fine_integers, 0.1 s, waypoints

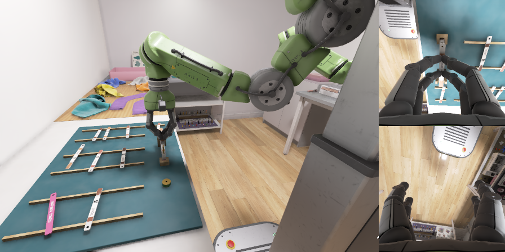R 332 -71 136, 0 0 -100, -28 96 0, 126, tips 18 -74 147, 18 74 147, -18 74 147, -18 -74 147. L 189 439 97, 0 0 -100, -2 100 0, 0, tips 18 5 146, 18 -7 146, -18 -7 146, -18 7 146. Base. Camera -317 451 370, 88 -18 -44, -19 -98 2
33212,-7092,13600,4441,-31076,-30,12610,1842,-7385,14667,1842,7366,14673,-1842,7366,14673,-1842,-7366,14673,18915,43852,9743,291,-31411,43,0,1839,486,14580,1842,-732,14638,-1842,-749,14641,-1842,724,14646,0,0,0

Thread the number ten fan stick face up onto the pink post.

33224,-7064,13598,4440,-31072,-38,12610,1842,-7381,14669,1842,7362,14675,-1842,7362,14675,-1842,-7362,14675,18929,43879,9543,222,-31413,40,24,1839,-563,14074,1842,1010,13739,-1842,1006,13716,-1842,-1047,13708,-19,5,-5
